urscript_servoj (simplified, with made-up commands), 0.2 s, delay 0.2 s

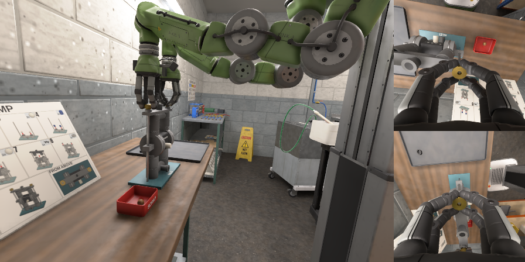R joints -5 12 68 38 107 163 -63, 575 -151 276, 0 0 -100, -100 9 0, 0, tips 19 -7 146, 18 8 146, -18 9 146, -18 -8 146. L joints -18 19 73 17 126 141 58, 582 38 276, 0 -1 -100, -8 100 -1, 1, tips 19 7 145, 18 -9 145, -18 -8 145, -18 9 146. Torso joints 841. Base. Camera 334 649 318, 14 -97 -18, -99 -15 6
right: servoj([-0.0941, 0.2097, 1.1805, 0.6693, 1.8595, 2.8466, -1.0967])
right: rq_move(255)
right: set_thumb([0.019, -0.007, 0.146])
right: set_index([0.018, 0.008, 0.146])
right: set_middle([-0.018, 0.009, 0.146])
right: set_ring([-0.018, -0.008, 0.146])
left: servoj([-0.3067, 0.3378, 1.2751, 0.2985, 2.1963, 2.4541, 1.0124])
left: rq_move(254)
left: set_thumb([0.019, 0.007, 0.145])
left: set_index([0.018, -0.009, 0.145])
left: set_middle([-0.018, -0.008, 0.145])
left: set_ring([-0.018, 0.009, 0.146])
set_torso([0.841])
set_base([0.000, 0.000, 0.0000])

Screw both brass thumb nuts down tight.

right: servoj([-0.0938, 0.2192, 1.1676, 0.6853, 1.8089, 2.9000, -0.2270])
right: set_thumb([0.018, -0.004, 0.144])
right: set_index([0.018, 0.002, 0.143])
right: set_middle([-0.018, 0.002, 0.143])
right: set_ring([-0.018, -0.002, 0.143])
left: servoj([-0.3083, 0.3531, 1.3216, 0.2159, 2.2197, 2.4186, 0.1103])
left: rq_move(255)
left: set_thumb([0.019, 0.002, 0.143])
left: set_index([0.018, 0.000, 0.141])
left: set_middle([-0.018, 0.001, 0.141])
left: set_ring([-0.018, -0.002, 0.141])
set_torso([0.837])
set_base([0.000, 0.000, -0.0001])
